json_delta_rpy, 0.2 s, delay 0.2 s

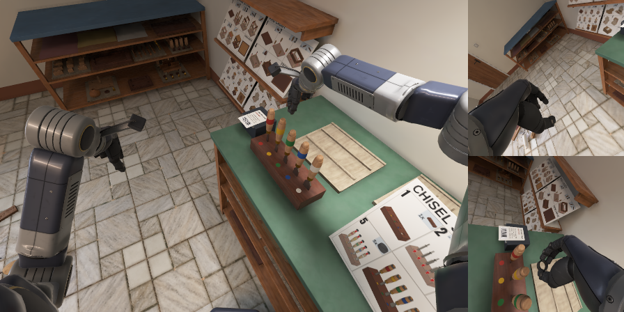R 719 -163 259, 1 4 -100, 99 -12 1, 17, tips 15 31 124, 24 63 125, 6 63 124, -10 43 56, -22 41 51. L 460 309 272, 0 0 -100, -91 -42 0, 17, tips 15 -25 125, 15 -69 126, 6 -43 74, -10 -41 66, -21 -39 59. Base. Camera 112 4 716, 65 3 -76, 4 -100 0

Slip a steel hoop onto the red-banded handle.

{"right": {"position": {"x": 10.8, "y": 16.5, "z": -6.5}, "rotation": {"roll": -0.8, "pitch": 0.5, "yaw": 2.1}, "grip": 0.02, "thumb": {"thumb_x": 0.4, "thumb_y": 2.1, "thumb_z": -1.0}, "index": {"index_x": -0.8, "index_y": -1.3, "index_z": -0.3}, "middle": {"middle_x": 0.0, "middle_y": -1.0, "middle_z": -0.9}}, "left": {"position": {"x": 0.0, "y": 0.7, "z": -0.2}}}
